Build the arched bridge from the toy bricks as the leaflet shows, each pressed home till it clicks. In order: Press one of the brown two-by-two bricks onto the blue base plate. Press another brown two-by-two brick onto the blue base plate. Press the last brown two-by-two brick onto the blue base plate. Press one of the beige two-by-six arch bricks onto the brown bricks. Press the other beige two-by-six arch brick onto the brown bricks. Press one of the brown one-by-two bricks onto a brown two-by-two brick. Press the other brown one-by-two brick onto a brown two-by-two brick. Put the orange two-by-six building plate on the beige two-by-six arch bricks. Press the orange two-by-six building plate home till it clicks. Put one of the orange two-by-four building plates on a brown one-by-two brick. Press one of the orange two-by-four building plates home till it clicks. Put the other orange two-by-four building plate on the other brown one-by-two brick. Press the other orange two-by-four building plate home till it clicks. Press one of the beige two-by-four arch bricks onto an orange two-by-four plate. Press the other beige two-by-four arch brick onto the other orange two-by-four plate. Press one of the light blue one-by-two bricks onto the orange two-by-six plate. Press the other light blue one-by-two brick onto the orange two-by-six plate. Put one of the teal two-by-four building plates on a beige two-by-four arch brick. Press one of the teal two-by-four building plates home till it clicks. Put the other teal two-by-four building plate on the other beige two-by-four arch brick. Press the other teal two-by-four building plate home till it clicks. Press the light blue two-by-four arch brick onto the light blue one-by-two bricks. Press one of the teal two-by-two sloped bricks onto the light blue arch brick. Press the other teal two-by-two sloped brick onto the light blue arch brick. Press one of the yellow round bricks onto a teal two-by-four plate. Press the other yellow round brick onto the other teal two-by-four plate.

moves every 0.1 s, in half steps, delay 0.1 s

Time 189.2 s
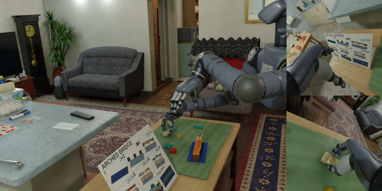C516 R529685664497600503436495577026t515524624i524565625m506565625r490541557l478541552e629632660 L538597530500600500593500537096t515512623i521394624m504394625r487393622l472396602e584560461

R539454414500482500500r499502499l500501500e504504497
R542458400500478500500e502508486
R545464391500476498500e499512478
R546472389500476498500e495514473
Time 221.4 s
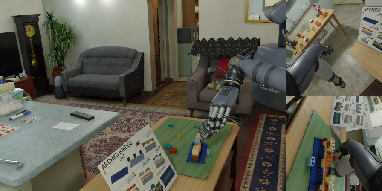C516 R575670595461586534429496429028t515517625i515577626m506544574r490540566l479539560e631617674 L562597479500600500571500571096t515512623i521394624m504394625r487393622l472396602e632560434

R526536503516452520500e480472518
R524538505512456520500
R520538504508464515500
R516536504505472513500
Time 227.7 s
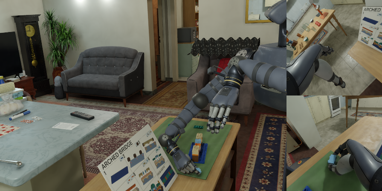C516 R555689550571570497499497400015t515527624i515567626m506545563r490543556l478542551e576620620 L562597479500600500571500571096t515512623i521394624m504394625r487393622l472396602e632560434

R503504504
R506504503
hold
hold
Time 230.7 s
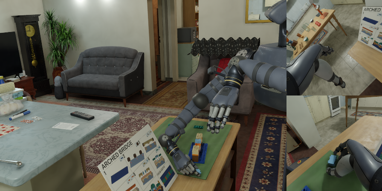C516 R555690550571570497499497400032t516513625i515578625m506543574r490541564l479539560e576621619 L562597479500600500571500571096t515512623i521394624m504394625r487393622l472396602e632560434

R506468503t496498500r500499501
R504452502t500503500
R504448502t502505500
R504460500t503504500
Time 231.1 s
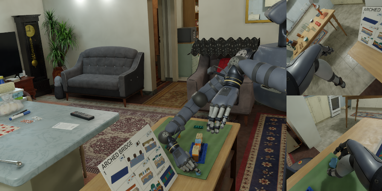C516 R555684550571570497498497400034t512512625i515578625m506543574r490540566l479539560e575619624 L562597479500600500571500571096t515512623i521394624m504394625r487393622l472396602e632560434

R504482500
Rt501501500
hold
hold
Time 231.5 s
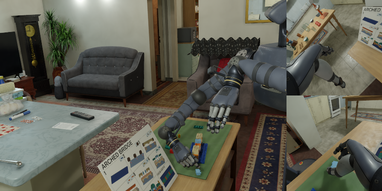C516 R555679550571570497499497400030t515516625i515578625m506543574r490540566l479539560e575618627 L562597479500600500571500571096t515512623i521394624m504394625r487393622l472396602e632560434

R504500500499500508500
R506500501500500520500
R508502501500500532500
R510502503501500540500e498486530
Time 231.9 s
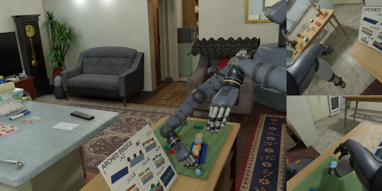C516 R555679550564577497499497400029t515516625i515578625m506543574r490540566l479539560e576617630 L562597479500600500571500571096t515512623i521394624m504394625r487393622l472396602e632560434

R510502501500502548500
R510502501500502552500
R512504501500500552500
R512504501500500554500
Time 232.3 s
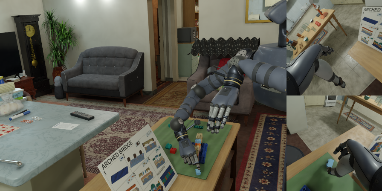C516 R555680550532595497500497400029t515516625i515578625m506543574r490540566l479539560e578614641 L562597479500600500571500571096t515512623i521394624m504394625r487393622l472396602e632560434

R512506499500500554500
R514508500500500552500
R514508502500500554500
R512510501500500554500
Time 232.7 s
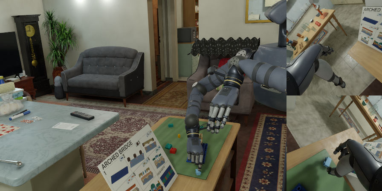C516 R556682550492600497501497400029t515516625i515578625m506543574r490540566l479539560e581612649 L562597479500600500571500571096t515512623i521394624m504394625r487393622l472396602e632560434

R512510499500500554500
R512510499500500554500
R510510499498500552500
R510512501498500548500
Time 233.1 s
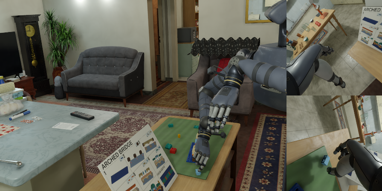C516 R556683550454589496502496400029t515516625i515578625m506543574r490540566l479539560e592620653 L562597479500600500571500571096t515512623i521394624m504394625r487393622l472396602e632560434

R508510501499500540500
R506510503500500530500
R504508502502500520500
R504506500501500512500
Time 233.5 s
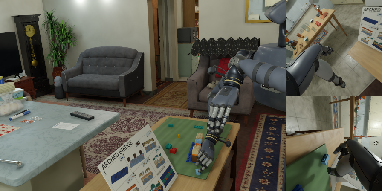C516 R557684550433574496503496400029t515516625i515578625m506543574r490540566l479539560e606629653 L562597479500600500571500571096t515512623i521394624m504394625r487393622l472396602e632560434

R502504500499500506500
hold
hold
hold
R502508500
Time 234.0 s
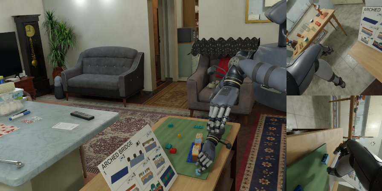C516 R557684550430571495503496400029t515516625i515578625m506543574r490540566l479539560e609631653 L562597479500600500571500571096t515512623i521394624m504394625r487393622l472396602e632560434

R500514500500502502500
R502522500
R504526500
R502524502
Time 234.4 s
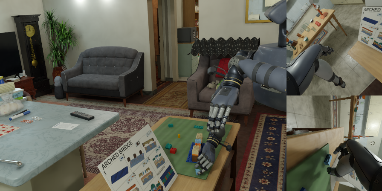C516 R556688549429571496502496400029t515516625i515578625m506543574r490540566l479539560e610632651 L562597479500600500571500571096t515512623i521394624m504394625r487393622l472396602e632560434

R502518500
hold
R504506500
hold
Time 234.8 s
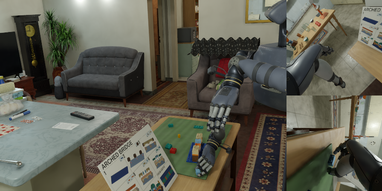C516 R556690549429571496502496400030t514516625i515578625m506543574r490540566l479539560e612633650 L562597479500600500571500571096t515512623i521394624m504394625r487393622l472396602e632560434

Rt502501500
Rt502505500i500496501
Rt502506500
Ri500495500
Rt502506500i500493500
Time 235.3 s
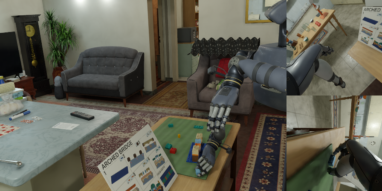C516 R556690549429570496502497400028t513517625i515575626m506543574r490540566l479539560e612633650 L562597479500600500571500571096t515512623i521394624m504394625r487393622l472396602e632560434

Rt502506500i500493500
Ri500494500
Rt502507500i500493500
Rt502507500i500493500
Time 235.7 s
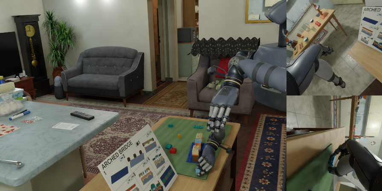C516 R556690550429570496502497400021t513520625i515568626m507543574r490540566l479539560e612633650 L562597479500600500571500571096t515512623i521394624m504394625r487393622l472396602e632560434

Rt502508500i500493500
Rt503508498i501494498
Rt503514497i502488496m500500497r500501498l500501498
Rt504520494i503483493r500500497l501500497
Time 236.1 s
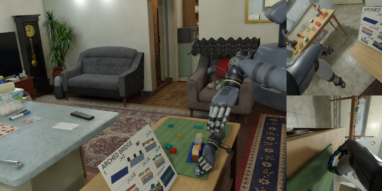C516 R556690549429570496502496400017t513522625i515564626m507543574r490540566l479539560e612633650 L562597479500600500571500571096t515512623i521394624m504394625r487393622l472396602e632560434

Rt504521495i503483494m500500497r500500497l501500497
Rt504522494i503483494m500500497r500500497l501500497
Rt504521495m500500497r500500497
Rm500500497r500500497l500500498
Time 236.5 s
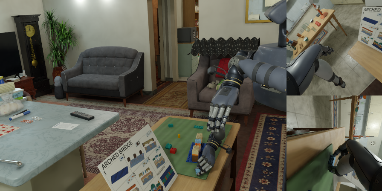C516 R556690549429571496502496400016t513522625i515563625m507543571r490540562l479539556e612633650 L562597479500600500571500571096t515512623i521394624m504394625r487393622l472396602e632560434

Rm500500497r500500497l500500498
R502502500500500498500
R502498502501500490500m500500497r500501497l500501498
R502494502500502480500
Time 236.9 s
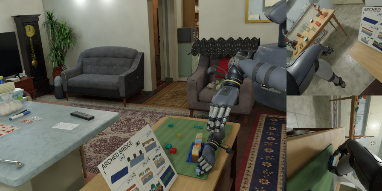C516 R556690549430571496502496400016t513523625i516563625m507544567r490540559l479539554e612633650 L562597479500600500571500571096t515512623i521394624m504394625r487393622l472396602e632560434

R498490502500504470500t503516497i502487497m500500497l500501498
R496488502499504460500t502511498i501492498m500501498r499501499l500501499
R496488502500506452500t502512498i501490498
R496490503498506447500t501513497i501487496m500501499r499502499l500501499
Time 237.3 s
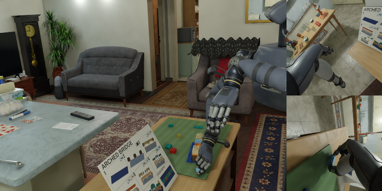C516 R556689550447585497499496400016t514523625i516565626m507544564r490541557l479540552e601627651 L562597479500600500570500571096t515512623i521394624m504394625r487393622l472396602e632560434

R496490503498506445500t501515497i501485496
R496492503497506445500t501516496i502483494
R496494503496506447500t502518496i503482494
R496496503496506447500t502520495i503480493
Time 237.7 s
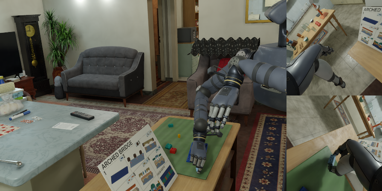C516 R556687550484599498493497400016t514523625i515564626m507545563r490543556l478541551e586617650 L562597479500600500570500571096t515512623i521394624m504394625r487393622l472396602e632560434

R496498503494508447500i503481494
R496502502492508447500
R498504502490506446500t501515497i502486496
R500506502490506446500t501510498i502490497
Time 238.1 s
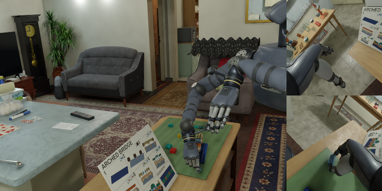C516 R556687551523597494486497401016t514523625i515564626m507545563r490543556l478541551e579612647 L562597479500600500571500571096t515512623i521394624m504394625r487393622l472396602e632560434

R500508504492506449500
R500508502491506455500t501512498i502488497
R502506502492506463500t501514497i502486496
R502506502493504471500t501516496i502485495
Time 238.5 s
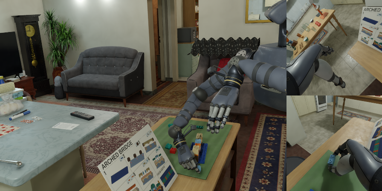C516 R556688551556581486481497402017t514523625i516564626m507545563r490543556l478541551e580618639 L562597479500600500571500571096t515512623i521394624m504394625r487393622l472396602e632560434

R502506502496502481500t500511498i501490497
R504504502499500490500
R504506502500500496500t501510498l500500501
R502510500
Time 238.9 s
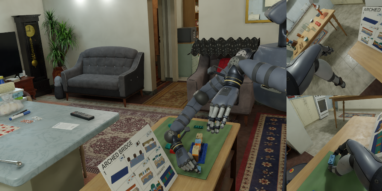C516 R557689551568571483479497402017t513523625i515564626m507545563r490543556l478541551e580621633 L562597479500600500571500571096t515512623i521394624m504394625r487393622l472396602e632560434

hold
R504506502t500512498i502489497
R506506501t499514497i502487496l501500500
Rt499515497i502486496
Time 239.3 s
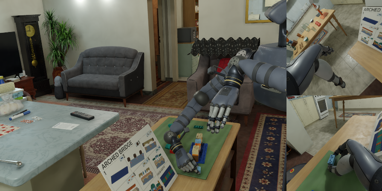C516 R556690551569571483478497402017t515523625i515564626m507545563r490543556l478542551e580621632 L562597479500600500571500571096t515512623i521394624m504394625r487393622l472396602e632560434

Rt499517496i503484495
Rt499519496i503483495
R504500500t499520495i503481494
hold
